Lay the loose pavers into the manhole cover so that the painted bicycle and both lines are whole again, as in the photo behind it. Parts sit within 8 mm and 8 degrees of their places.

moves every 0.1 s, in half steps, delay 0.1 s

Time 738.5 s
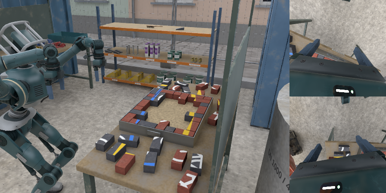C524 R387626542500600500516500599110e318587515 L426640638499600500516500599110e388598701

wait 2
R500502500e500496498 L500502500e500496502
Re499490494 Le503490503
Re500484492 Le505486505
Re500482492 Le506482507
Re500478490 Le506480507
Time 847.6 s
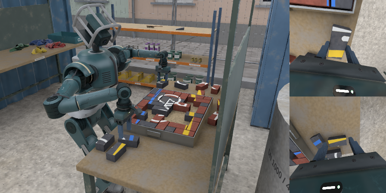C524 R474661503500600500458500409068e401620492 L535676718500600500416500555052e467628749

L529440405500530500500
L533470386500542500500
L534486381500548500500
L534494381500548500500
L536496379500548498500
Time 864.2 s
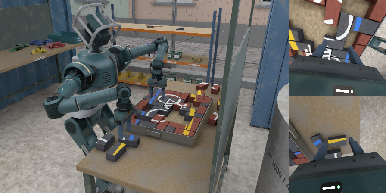C524 R474661502500600500458500409068e401620492 L519663609500600500409500542068e529596680

L588494588
L589500590
L586502587
L575500575
L559500560e484506539
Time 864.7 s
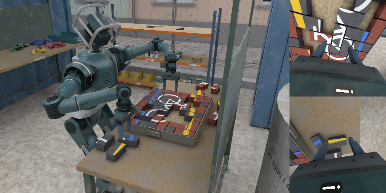C524 R474661503500600500458500409068e401620492 L542661632499600500409500541068e524600703

L533500536
L513500511
hold
hold
hold
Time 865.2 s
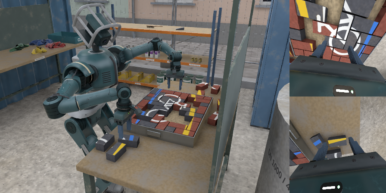C524 R474661502500600500458500409068e401620492 L548661638500600500409500542068e522601708

hold
B500500498
B498501492
B497503482
B495505472
B494507463
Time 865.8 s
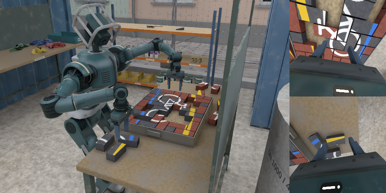C524 R469661502500600500455500411068e397620493 L548661635500600500411500545068e523601706

B492508455
B491509447
B490510439
B489512433
B488513428
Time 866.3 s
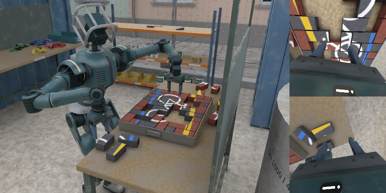C524 R443661501500600500439500421068e373620505 L545661616500600500421500561068e534601693

B488514424
B487514420
B487514418
B487515417
B487515418
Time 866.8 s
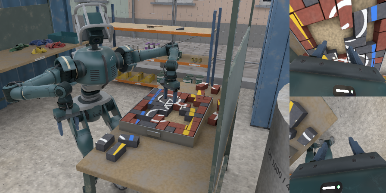C524 R403661509500600500419500442068e338620532 L535661590500600500441500581068e546601667

B487515419
B487514421
B488513425
B488512429
L500500500 B489511435
